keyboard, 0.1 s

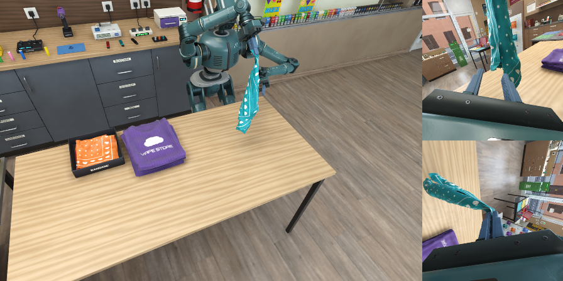R 228 532 1077, 31 67 -67, 47 -72 -50, 3. L 319 840 1199, -18 6 -98, -87 46 19, 41. Base. Camera 1102, 4 72 70, 100 -6 0

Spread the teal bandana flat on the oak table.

R> x3 L> a3 f1 s6 k1 q1 l1
